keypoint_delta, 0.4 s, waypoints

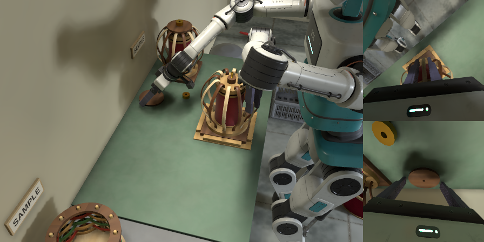R -130 938 1175, -49 82 29, -51 0 -86, 116. L 237 802 937, 4 100 -3, -72 0 -70, 28. Base. Camera 958, 0 68 73, 100 1 0

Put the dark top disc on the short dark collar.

R500493500486500477514500523 L500493500500500500500500500 B500500500
